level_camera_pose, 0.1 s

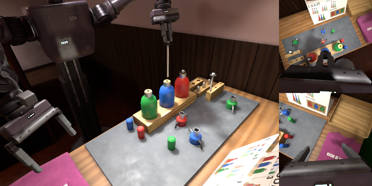R -251 330 283, 42 89 -16, -36 0 -93, 110. L 107 183 707, 10 91 -39, -97 1 -23, 12. Base. Camera 585, -4 53 85, 100 8 0
R437583321542589484464500407110 L527546427510591461403501477012 B500500500

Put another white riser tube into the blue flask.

L526547426508591460402500480009
